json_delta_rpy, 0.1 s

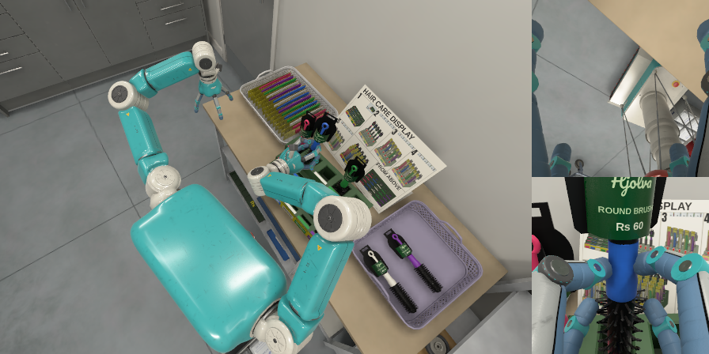R 483 29 284, 99 -11 -4, -10 -68 -72, 38, tips 0 -16 122, 21 0 122, 0 36 122, -34 0 122. L 401 457 201, 0 -1 -100, 96 -30 1, 126, tips 0 73 123, 73 0 123, 0 -73 123, -73 0 123. Base. Camera 23 -188 981, 34 31 -89, 72 -69 4

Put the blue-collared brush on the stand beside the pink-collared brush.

{"right": {"position": {"x": 4.1, "y": 1.9, "z": -3.5}, "rotation": {"roll": -0.4, "pitch": -0.4, "yaw": 0.1}, "grip": 0.18, "middle": {"middle_x": 0.0, "middle_y": -0.5, "middle_z": -1.0}}}
